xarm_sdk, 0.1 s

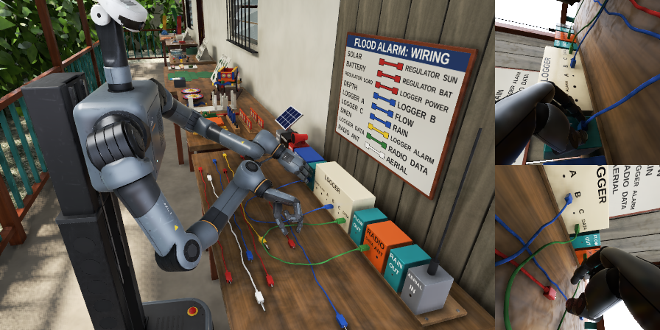R 511 -131 880, 7 -67 -73, 98 -10 19, 12, tips 16 27 124, 25 66 125, 6 44 75, -13 40 67. L 640 172 880, 66 16 -74, -37 92 -13, 4, tips 16 -32 123, 25 -59 125, 6 -45 63, -14 -43 57. Base. Camera 290 -891 1499, 10 89 -45, 99 -12 -1
right.set_servo_cartesian([511.1, -131.0, 879.6, 165.6, 40.7, 74.8])
right.set_gripper_position(104)
right.move_thumb(16.2, 26.7, 123.7)
right.move_index(25.2, 66.1, 124.7)
right.move_middle(5.6, 43.8, 74.5)
right.move_ring(-13.1, 40.2, 66.8)
left.set_servo_cartesian([639.8, 171.8, 880.3, -170.0, 41.5, -151.5])
left.set_gripper_position(32)
left.move_thumb(15.7, -31.9, 123.0)
left.move_index(24.6, -59.0, 124.8)
left.move_middle(5.6, -45.2, 63.3)
left.move_ring(-13.5, -42.5, 56.7)
base.move(0.0, 0.0, 0.0)

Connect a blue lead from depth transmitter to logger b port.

right.set_servo_cartesian([511.5, -130.9, 879.4, 165.6, 40.7, 74.8])
right.set_gripper_position(105)
right.move_thumb(16.3, 26.7, 123.7)
right.move_index(25.0, 66.1, 124.8)
right.move_middle(5.6, 43.4, 74.1)
right.move_ring(-13.1, 39.9, 66.7)
left.set_servo_cartesian([639.3, 171.8, 881.6, -170.0, 41.6, -151.5])
left.set_gripper_position(40)
left.move_thumb(15.7, -31.1, 122.9)
left.move_index(24.6, -60.6, 124.8)
left.move_middle(5.6, -45.2, 63.2)
left.move_ring(-13.3, -41.7, 57.1)
